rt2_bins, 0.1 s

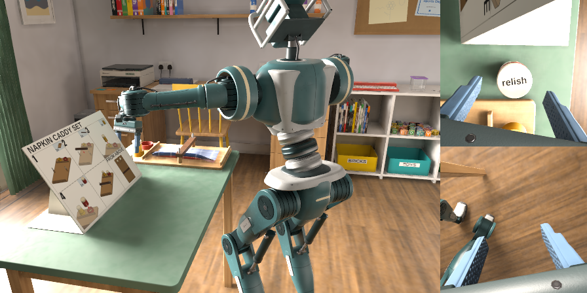R 403 -201 153, 0 0 -100, 63 -78 0, 70. L 446 499 85, -14 17 -98, 79 61 0, 82. Base. Camera -971 804 611, 83 -43 -35, -47 -88 -1

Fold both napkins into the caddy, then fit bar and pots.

0 128 128 128 128 128 128 92 128 128 128 128 128 128 65 128 128 128
